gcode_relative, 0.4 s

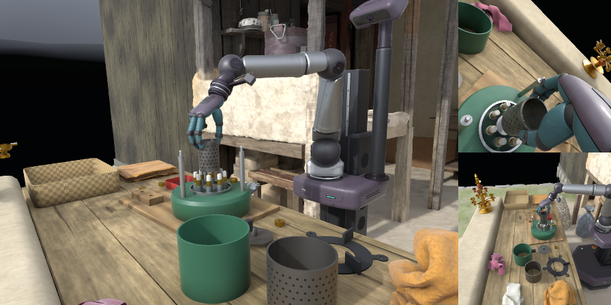R 611 -19 210, 0 0 -100, 100 4 0, 50, tips 15 14 124, 24 78 125, 6 79 125, -10 42 56, -22 42 51. Base. Camera 1136 675 347, -64 -74 -19, -75 66 -4

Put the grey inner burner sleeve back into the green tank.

G91 G1 X0.1 Y0.0 Z-29.5 A0.0 B0.0 C0.0 S34.6
M100 (thumb) 0.6 1.0 -0.9
M100 (ring) 0.4 1.1 -0.7
